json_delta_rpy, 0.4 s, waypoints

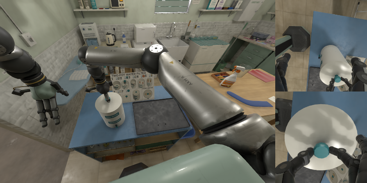R 573 68 1136, 1 -1 -100, 98 22 1, 28, tips 0 -23 144, 23 79 144, 0 23 146, -23 87 142. L 486 265 1252, 0 0 -100, 100 -6 0, 126, tips 0 75 145, 23 -103 129, 0 -74 147, -23 -103 129. Base. Head -16 46. Camera 132 -20 1620, 67 -19 -72, -27 -96 0

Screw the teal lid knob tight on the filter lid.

{"right": {"position": {"x": 0.4, "y": 0.7, "z": 0.1}, "grip": 0.25, "thumb": {"thumb_x": 0.0, "thumb_y": -2.3, "thumb_z": -0.6}, "index": {"index_x": 0.0, "index_y": -0.4, "index_z": 0.2}, "middle": {"middle_x": 0.0, "middle_y": 1.3, "middle_z": 0.3}, "ring": {"ring_x": 0.0, "ring_y": 1.0, "ring_z": 0.0}}, "left": {"position": {"x": 0.6, "y": 0.2, "z": -0.3}, "thumb": {"thumb_x": 0.0, "thumb_y": 0.1, "thumb_z": 0.1}, "index": {"index_x": 0.0, "index_y": 0.4, "index_z": 0.2}, "middle": {"middle_x": 0.0, "middle_y": 0.3, "middle_z": 0.4}, "ring": {"ring_x": 0.0, "ring_y": 0.4, "ring_z": 0.2}}}
